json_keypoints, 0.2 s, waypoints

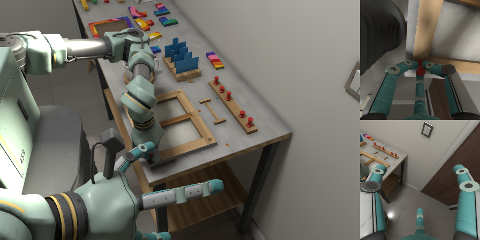R 405 -254 395, 79 39 -48, 36 -92 -16, 142, tips 0 -82 147, 71 41 147, -71 41 147. L 385 89 40, 8 1 -100, 59 80 5, 7, tips 0 13 146, 11 -6 145, -8 -5 146. Base. Camera 377 -488 790, 11 69 -72, 99 -16 1
{"right": {"points": [310.5, -301.2, 452.6, 376.3, -179.9, 408.7, 434.0, -329.1, 382.3], "thumb": [0.0, -81.8, 146.7], "index": [70.7, 40.8, 146.7], "middle": [-70.7, 40.8, 146.7]}, "left": {"points": [376.1, 87.8, 159.6, 393.6, 100.0, 40.7, 377.3, 77.9, 39.2], "thumb": [0.0, 13.1, 146.4], "index": [10.8, -6.1, 145.3], "middle": [-8.3, -5.0, 145.7]}, "base": [0.0, 0.0, 0.000]}

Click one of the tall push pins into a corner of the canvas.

{"right": {"points": [310.4, -301.0, 452.7, 376.2, -179.8, 408.6, 433.9, -329.0, 382.4]}, "left": {"points": [376.3, 87.8, 156.0, 394.2, 100.6, 37.2, 377.2, 77.5, 35.6], "thumb": [0.0, 14.6, 146.4], "index": [12.4, -6.6, 145.3], "middle": [-9.9, -5.5, 145.8]}, "base": [0.0, 0.1, 0.000]}
